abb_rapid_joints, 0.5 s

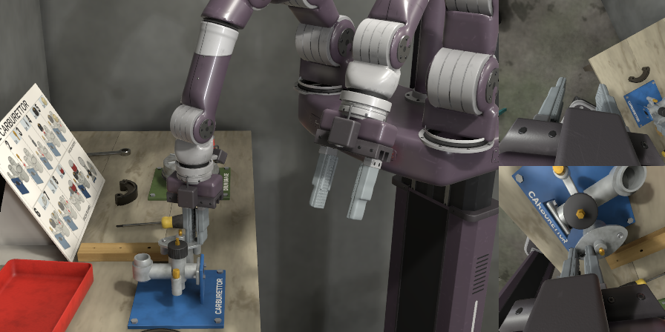R joints -16 36 35 84 -1 25 -22, 443 -79 927, -1 -1 -100, 63 -77 0, 13. L joints 20 -7 36 104 1 22 0, 442 324 1153, 39 14 -91, 34 -94 0, 49. Torso joints 815. Base. Camera 1028 1010 1583, -50 -77 -39, -84 54 0
T_ROB_R: MoveAbsJ [-16.2,36.3,35.5,83.9,-0.8,24.8,-22.3], vmax, fine, tool0;
T_ROB_R: g_MoveTo 12.6;
T_ROB_L: MoveAbsJ [19.6,-6.7,36.1,103.8,0.5,22.1,-0.4], vmax, fine, tool0;
T_ROB_L: g_MoveTo 49.1;
Set_torso [814.7];
Set_base [0.0,0.0,0.0];

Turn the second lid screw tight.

T_ROB_R: MoveAbsJ [-16.1,36.2,35.4,84.1,-0.3,24.5,-87.5], vmax, fine, tool0;
Set_base [0.0,0.1,0.0];
